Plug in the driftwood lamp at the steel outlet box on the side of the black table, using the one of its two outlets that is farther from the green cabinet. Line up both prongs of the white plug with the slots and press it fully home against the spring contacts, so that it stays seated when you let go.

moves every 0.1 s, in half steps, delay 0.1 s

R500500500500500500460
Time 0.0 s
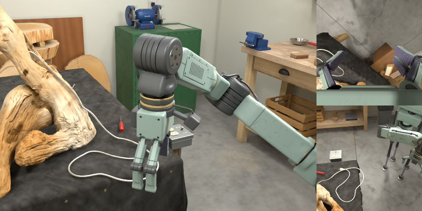C523 R500600396500600500469500405120e549581460

R499502512500502500460
R499506531500504500460
R497512558500510500460
R495516583502514501460
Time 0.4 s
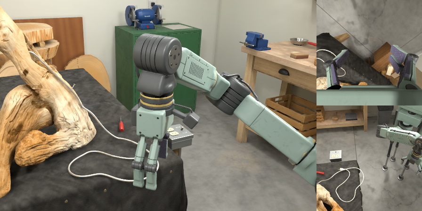C523 R500602403500600500466500406096e551582465

R492520601502518501460e537514563
R492524615502522501460e543514568
R494524619503524499464e544518563
R494526624503526499500e549514560
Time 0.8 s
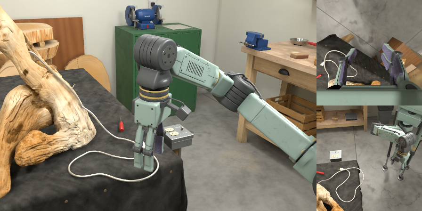C523 R498607426499600501452501413060e559586479

R492526620503526502500e560496550
R492526620503526502500e559494545
R492528623503526502500e550506541
R492532620503528502500e540518537
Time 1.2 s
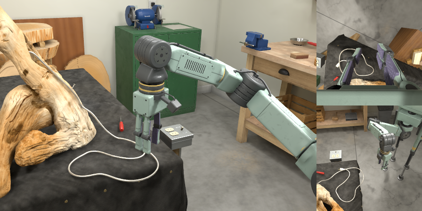C523 R496613453499600503435501424042e571587489

R492532620503528502500e535520533
R494530619503526502500e531518528
R493534621503526502500e528520526
R492536615502526504500e522520522
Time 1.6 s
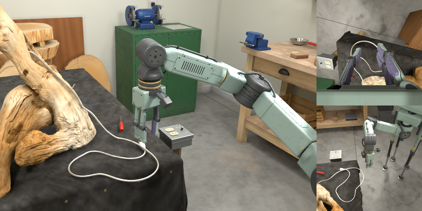C523 R495620479498600505421502438042e578591495

R493540618502526504500e521518519
R493542618503526502500
R490544614503524502500
R493548611502522504500
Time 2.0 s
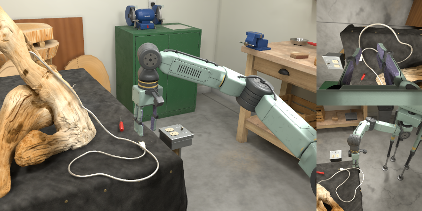C523 R493629504498600507411501454042e580596499

R493552606502518504500e499526509
R493554592503512502500e492522504
R493546570502508501500
R494534544
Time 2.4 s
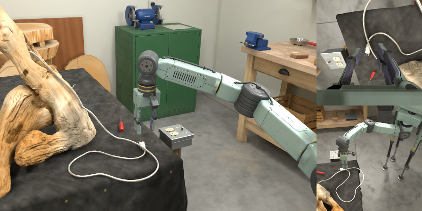C523 R492640524497600507407500464042e579602500

R496522524502500501500
R498512511
hold
hold
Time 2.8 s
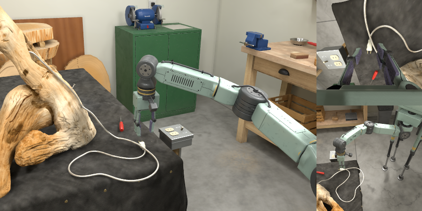C523 R492643528497600508407500464042e578604500

R498500499
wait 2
R499502502500500500492
R497508512500502500500
R492518526500504500500
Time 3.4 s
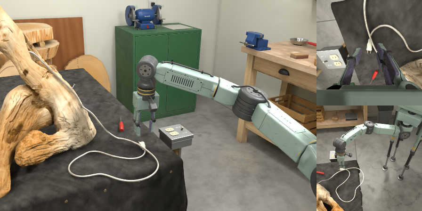C523 R491644529497600508406500465036e578604500

R489528541500504500500
R488534550500504500500
R488536550500506500500
R488540547502506501500
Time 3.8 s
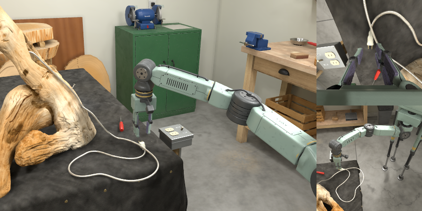C523 R489650538497600507405500468034e571608497

R490538532
R493536517
R497530505
R497524493
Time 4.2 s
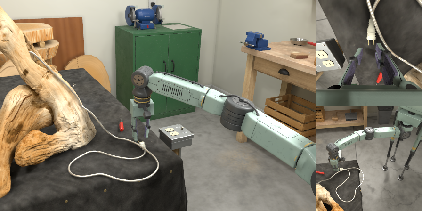C523 R487658543497600508405500469034e568612496

R500514483e515502513
R500508476e515498513
R505504472e523498516
R506502466
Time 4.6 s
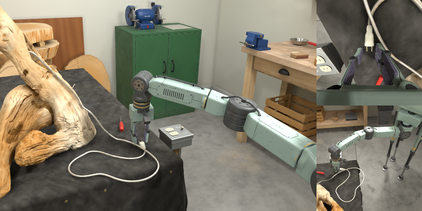C523 R487661538497600509405500469034e572612498

R510500468
R511502469
R511502473
R510504478
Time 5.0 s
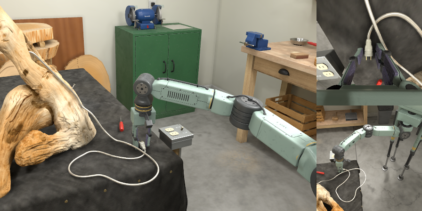C523 R490661532497600509405499469034e578612502

R506504485
R504506491
hold
hold
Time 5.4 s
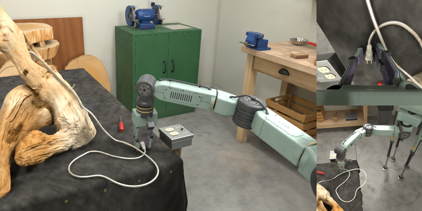C523 R491661530496600508405499470034e579613503

hold
R501506498499498497466
hold
hold
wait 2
